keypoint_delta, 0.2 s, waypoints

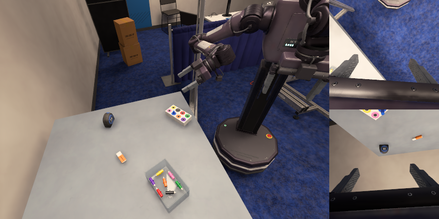R 53 423 607, -85 53 -7, 9 0 -100, 110. L 364 338 390, 0 100 0, 92 0 -39, 110. Camera 653, -5 70 71, 100 7 0

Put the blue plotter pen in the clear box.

R500537500500499500500499500 L501536500
